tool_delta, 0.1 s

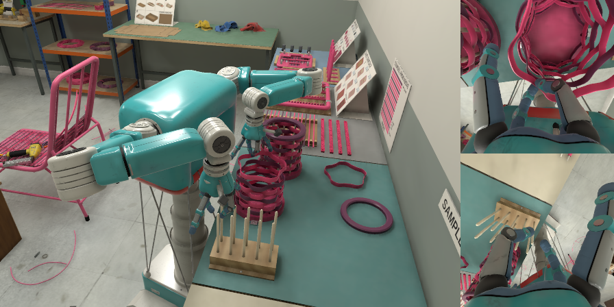R -24 599 659, 1 100 0, -83 1 55, 18, tips 0 -16 123, 96 0 108, 0 16 123, -96 0 108. L 91 697 1078, 0 100 -1, 41 0 -91, 0, tips 0 4 122, 76 0 122, 0 -5 122, -85 0 118. Base. Camera 880, 1 54 84, 100 -2 0

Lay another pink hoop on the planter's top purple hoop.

R500500500500500500501t500500500i500500500m500500500r500500500 L499501508t500474478i500500500m500535463r500500500
